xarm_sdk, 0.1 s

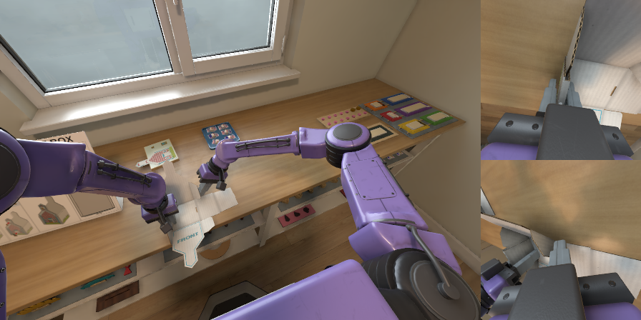R 509 0 31, -5 57 -82, 7 -82 -57, 0. L 438 129 14, 0 1 -100, 8 -100 -1, 19. Base. Head -19 49. Camera 121 -26 622, 62 -21 -75, -33 -95 0
right.set_servo_cartesian([509.4, 0.0, 31.4, -145.2, 0.0, 4.8])
right.set_gripper_position(0)
left.set_servo_cartesian([438.1, 128.5, 13.7, -179.3, -0.1, 4.4])
left.set_gripper_position(170)
base.move(0.0, 0.0, 0.0)
head.move(-19.0, 48.8)

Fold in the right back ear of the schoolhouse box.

right.set_servo_cartesian([486.3, 6.4, 34.8, -145.2, 0.3, 4.9])
left.set_servo_cartesian([439.3, 129.0, 6.8, -178.9, 0.0, 4.4])
